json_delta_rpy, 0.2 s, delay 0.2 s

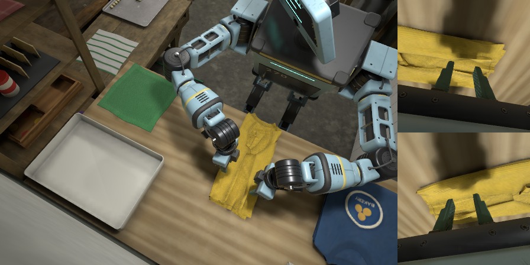R 556 -61 85, 3 20 -98, -100 -2 -4, 36. L 582 68 84, 4 -22 -97, 100 1 4, 37. Base. Camera 922 -24 991, -42 -19 -89, -48 88 4

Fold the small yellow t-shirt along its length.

{"right": {"position": {"x": 26.9, "y": 4.5, "z": -7.1}, "rotation": {"roll": 0.2, "pitch": 0.9, "yaw": -0.4}, "grip": 0.35}, "left": {"position": {"x": 21.2, "y": 2.5, "z": -7.0}, "rotation": {"roll": 0.3, "pitch": 0.4, "yaw": -0.1}}}
